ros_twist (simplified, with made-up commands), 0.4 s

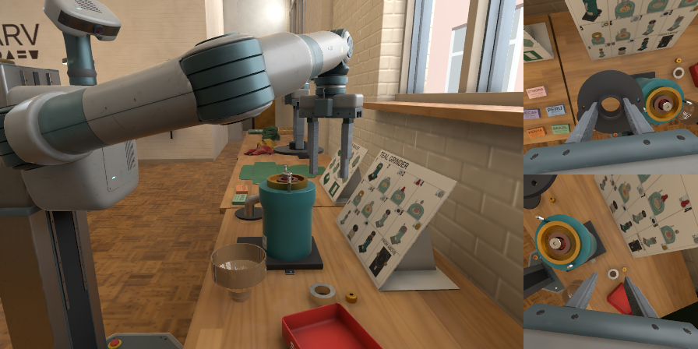R 654 -128 284, 1 -1 -100, 81 -58 1, 63. L 618 168 302, 0 -1 -100, 1 -100 1, 57. Base. Camera 508 -823 449, -1 97 -24, 100 0 -2

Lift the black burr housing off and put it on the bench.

right_twist: {linear: {x: -0.116, y: 0.195, z: -0.002}, angular: {x: 0.01, y: 0.00, z: -1.34}}
right_gripper: {position: 0.063}
left_twist: {linear: {x: 0.053, y: 0.176, z: -0.137}, angular: {x: 0.00, y: 0.00, z: 0.00}}
left_gripper: {position: 0.048}
cmd_vel: {linear: {x: 0.000, y: 0.000}, angular: {z: 0.000}}
